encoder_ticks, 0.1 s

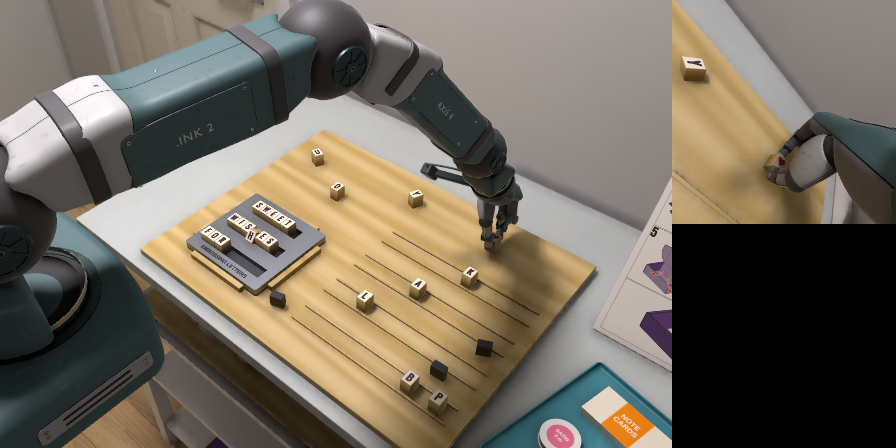R joints 11 78 61 12 -15, 734 -128 846, -14 -13 -98, 99 1 -14, 8, tips 15 31 124, 15 64 125, 7 43 72. Torso joints 791. Base. Camera -41 -484 1627, 54 50 -68, 67 -74 -1
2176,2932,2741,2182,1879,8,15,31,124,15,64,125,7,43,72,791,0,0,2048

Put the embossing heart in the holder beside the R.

2174,2887,2783,2186,1881,0,16,35,123,16,60,124,7,43,69,791,0,0,2048
